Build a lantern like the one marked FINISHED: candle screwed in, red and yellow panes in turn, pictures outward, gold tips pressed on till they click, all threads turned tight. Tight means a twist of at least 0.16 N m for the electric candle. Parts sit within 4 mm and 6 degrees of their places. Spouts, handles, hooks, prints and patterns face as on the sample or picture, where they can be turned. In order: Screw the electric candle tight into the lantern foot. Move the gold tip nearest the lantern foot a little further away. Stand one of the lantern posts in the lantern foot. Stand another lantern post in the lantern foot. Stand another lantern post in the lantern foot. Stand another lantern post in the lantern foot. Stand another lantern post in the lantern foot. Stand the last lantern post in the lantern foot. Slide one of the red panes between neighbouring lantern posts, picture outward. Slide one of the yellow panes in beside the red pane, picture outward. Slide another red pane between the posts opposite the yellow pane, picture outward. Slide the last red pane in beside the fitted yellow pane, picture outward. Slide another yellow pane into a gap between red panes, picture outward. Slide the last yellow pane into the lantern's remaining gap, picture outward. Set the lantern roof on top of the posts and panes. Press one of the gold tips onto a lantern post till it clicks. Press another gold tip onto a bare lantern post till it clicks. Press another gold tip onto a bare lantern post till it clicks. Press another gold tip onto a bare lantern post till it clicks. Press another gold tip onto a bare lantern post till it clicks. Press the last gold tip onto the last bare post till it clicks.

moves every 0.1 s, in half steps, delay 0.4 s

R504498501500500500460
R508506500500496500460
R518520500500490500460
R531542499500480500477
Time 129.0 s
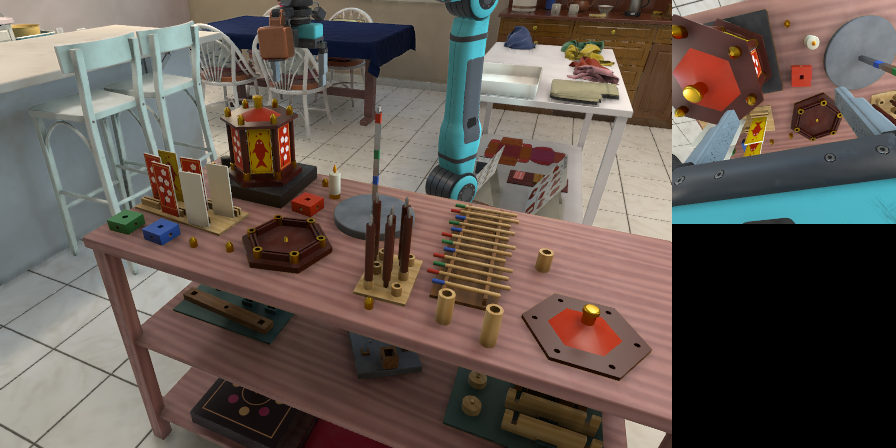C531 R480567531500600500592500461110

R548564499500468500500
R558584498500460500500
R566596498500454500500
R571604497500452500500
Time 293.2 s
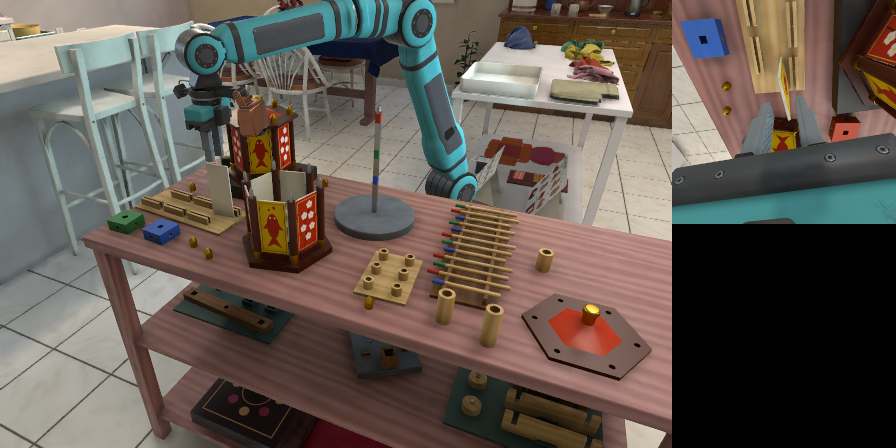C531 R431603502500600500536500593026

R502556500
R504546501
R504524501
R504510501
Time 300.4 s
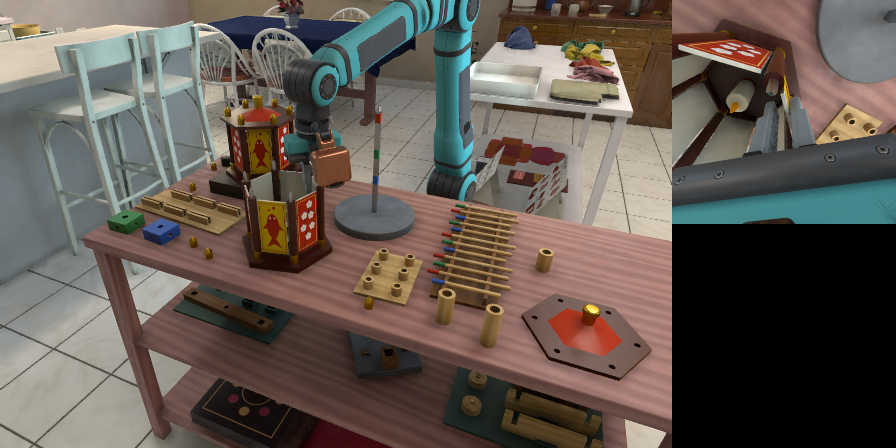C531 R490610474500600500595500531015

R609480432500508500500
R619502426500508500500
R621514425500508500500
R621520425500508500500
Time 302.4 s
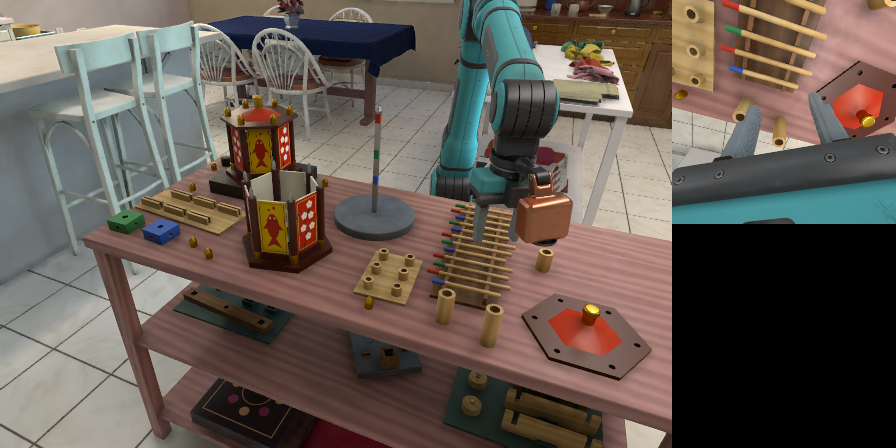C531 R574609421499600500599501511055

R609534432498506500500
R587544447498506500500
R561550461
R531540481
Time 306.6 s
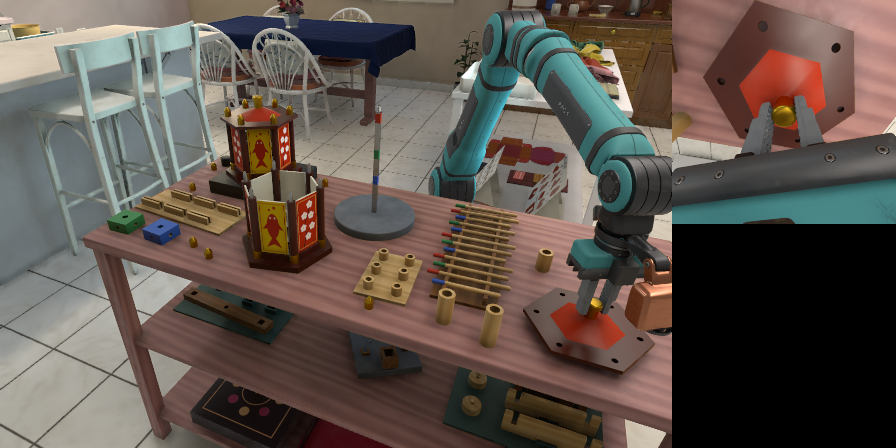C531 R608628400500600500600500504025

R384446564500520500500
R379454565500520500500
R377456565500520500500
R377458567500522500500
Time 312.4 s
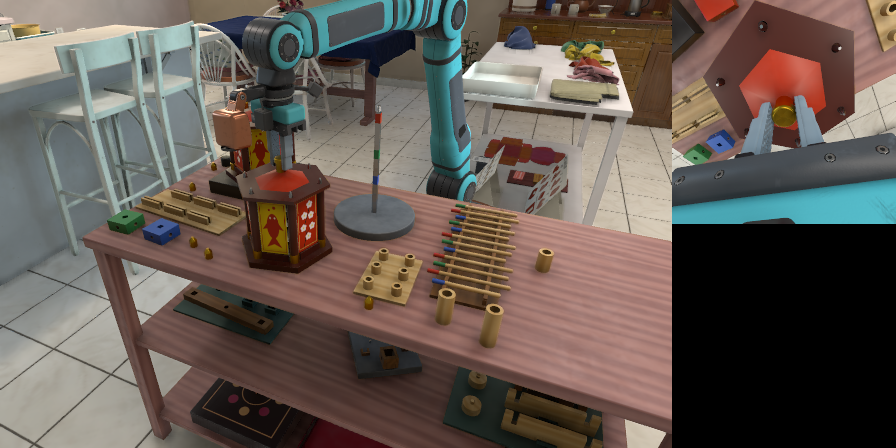C531 R473594469500600500571500430025

hold
hold
R504496501
R504498501500500500520
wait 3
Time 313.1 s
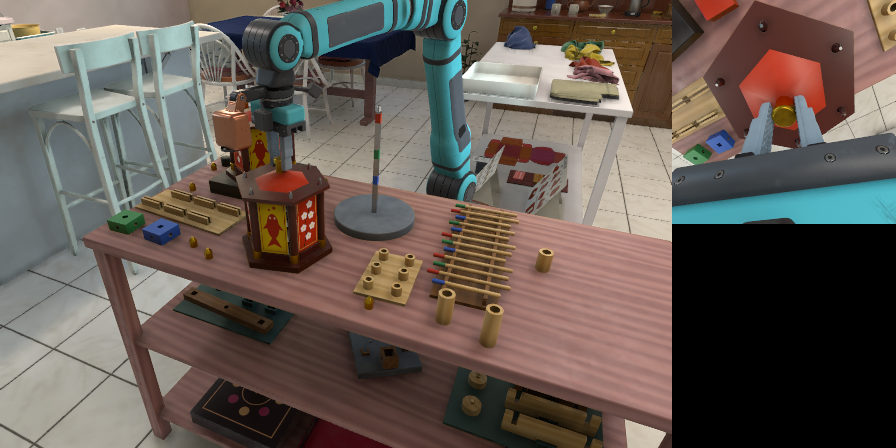C531 R473594469500600500571500430025

R502494500
R504478501
R504456501
R507432498
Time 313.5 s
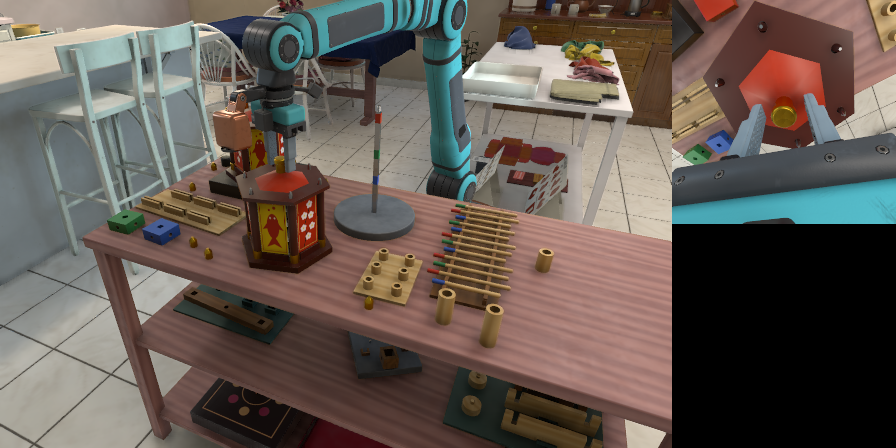C531 R474594469500600500571500430045

R513418489500498500491
R528434468500494500500
R549462444500488500500
R568504422500484500500
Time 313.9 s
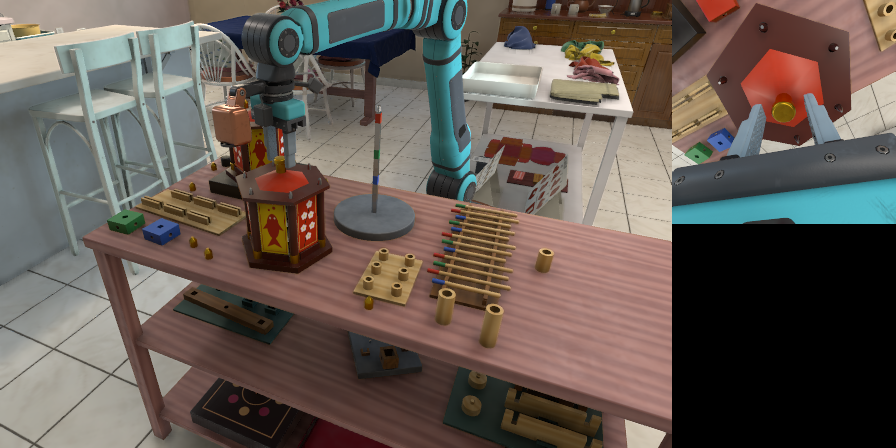C531 R474590469500600500571500430045

R580534408500482500500
R585558403500480500500
R585568403500480500500
R583574403500480500500
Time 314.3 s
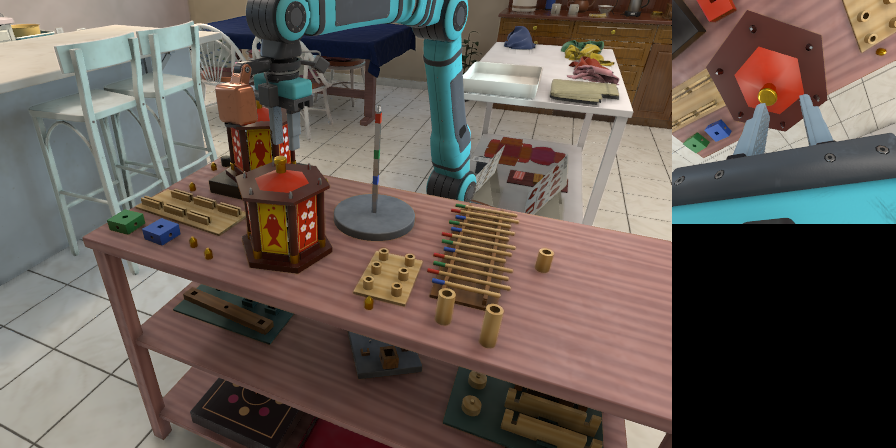C531 R478581463500600500574500433036

R583576405500482500500
R580582406498482500500
R580582408498482500500
R575590413498482500500
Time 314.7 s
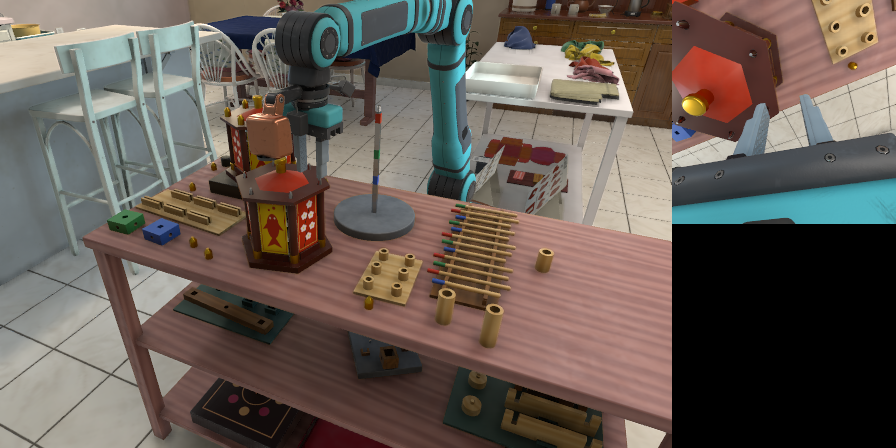C531 R492590448500600501581501441036

R572598417498484500500
R563608429500486500500
R554614439500488500500
R539610458500490500500
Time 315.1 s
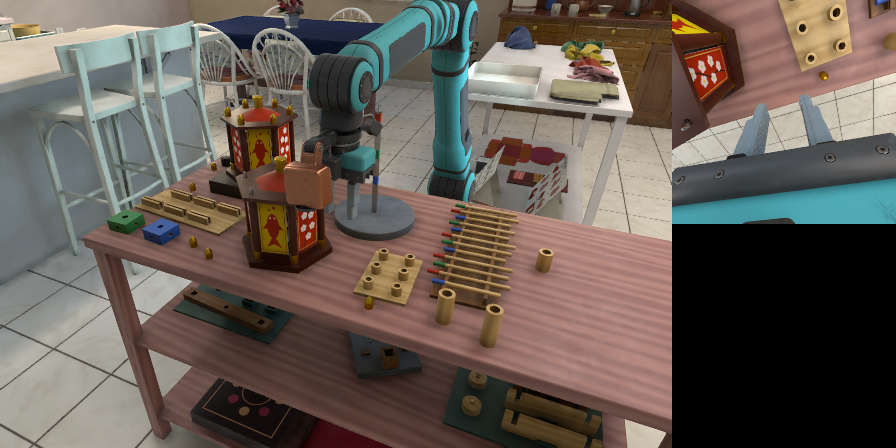C531 R505604432500600501587500450036

R523600475498494500500
R511566490
hold
R502510500
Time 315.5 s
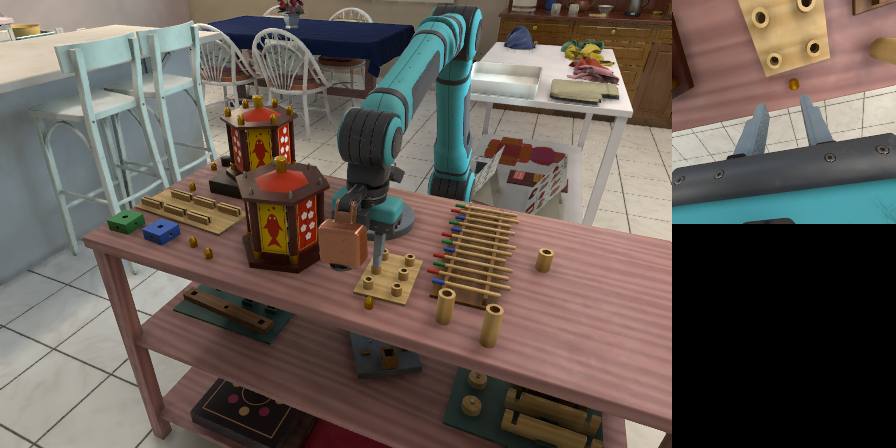C531 R514620421500600501590501457036

hold
hold
hold
R500496502
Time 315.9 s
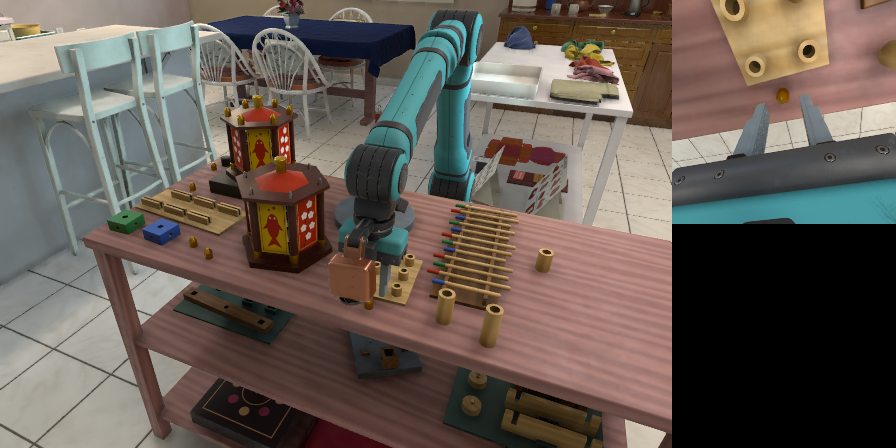C531 R517633418500600500591500459036

hold
R497496503
hold
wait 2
R500508500
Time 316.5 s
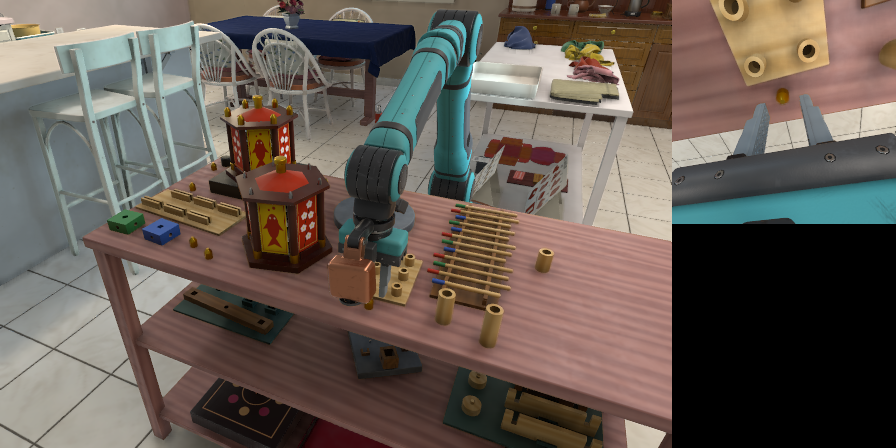C531 R517634418500600500591500459036

R500520500
R500534500
R500540500
R500534500
R502526500
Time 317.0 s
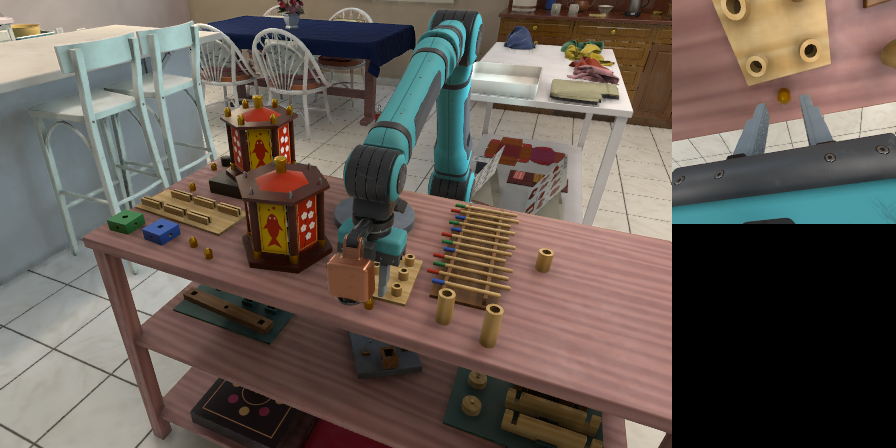C531 R517634418500600500591500459036

R501514502
R501506502
hold
hold
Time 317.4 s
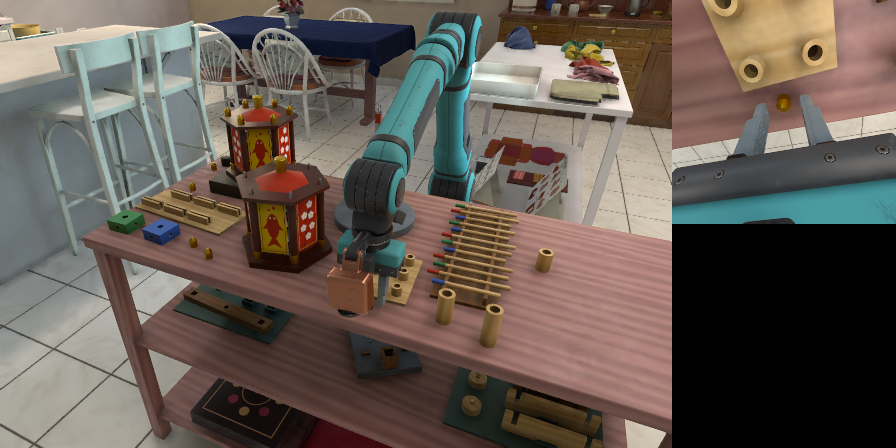C531 R516640418500600500591500459036

R500498502500500500464
hold
hold
R502496500
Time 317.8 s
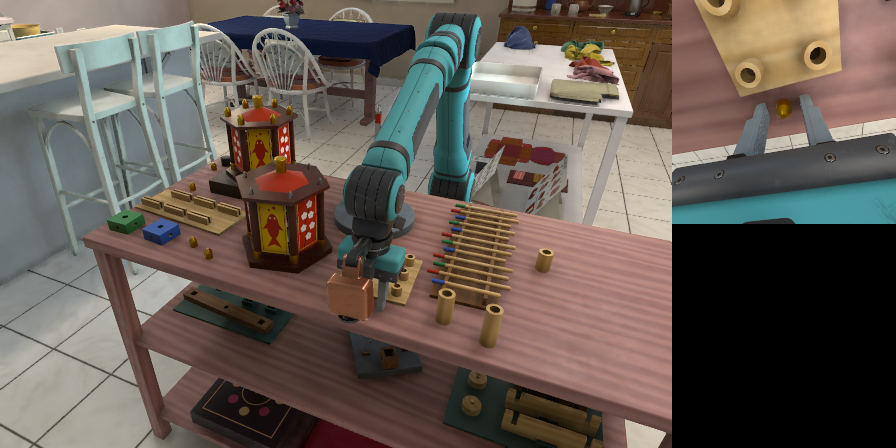C531 R516642418500600500591500459036

hold
hold
R501486502
R500466502
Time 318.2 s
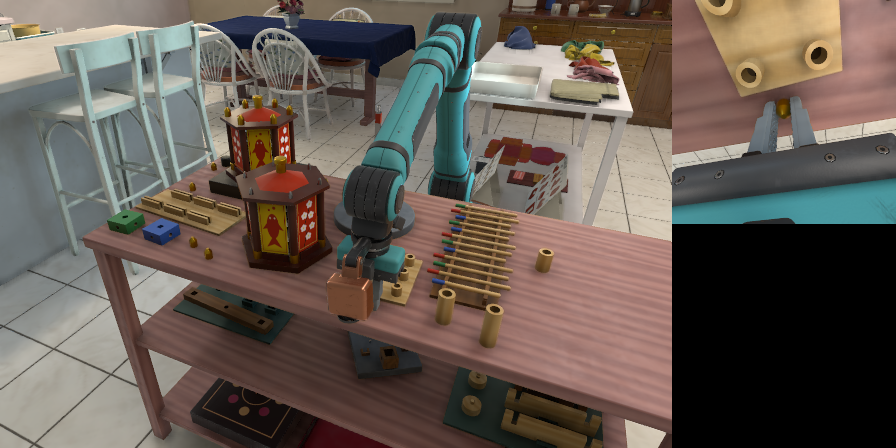C531 R516642418500600500591500459016

R497434505
R489402512
R478382523500498500500
R465370535500496500500
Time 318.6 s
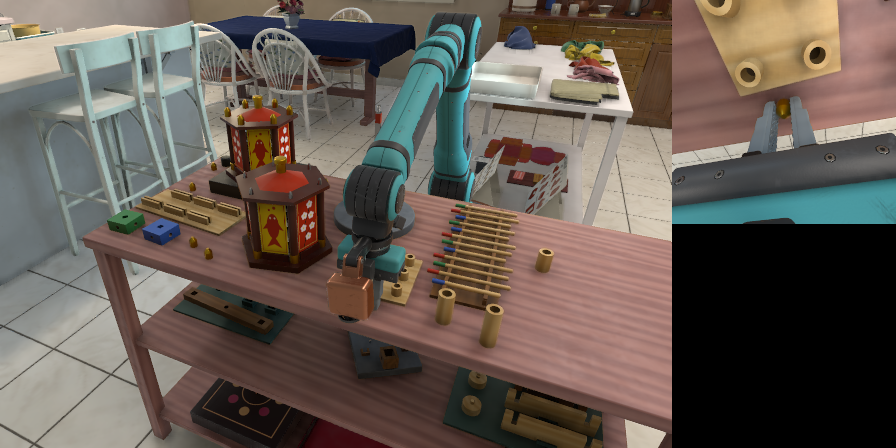C531 R516642418500600500591500459016

R452374546500496500500
R441378556500494500500
R431388564500494500500
R423396570500494500500
